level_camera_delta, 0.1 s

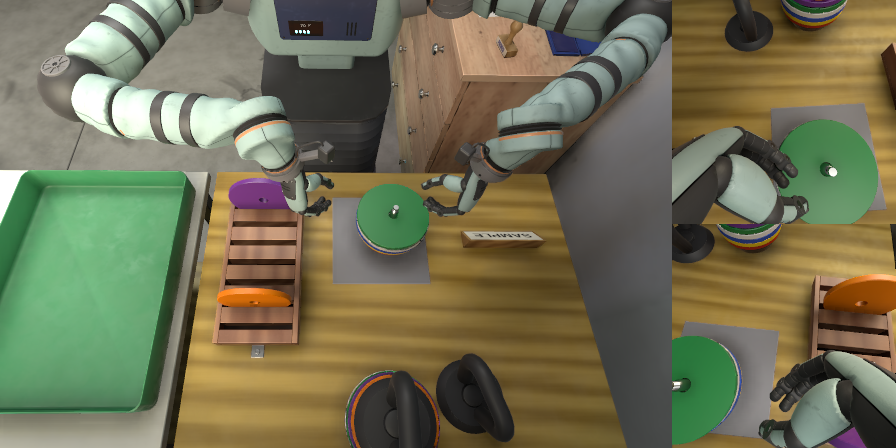R -7 563 322, 60 67 44, -30 70 -65, 18, tips 13 24 104, 20 55 105, 5 55 105. L 178 561 321, -63 66 42, -32 -71 63, 18, tips 12 -24 105, 20 -55 105, 5 -54 105. Base. Camera 715, 2 91 42, 100 -2 0

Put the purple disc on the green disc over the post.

R467487506484496497501t500500500i500500500m499499500 L470494503482504504501t500499500i500500500m500499499 B500500500
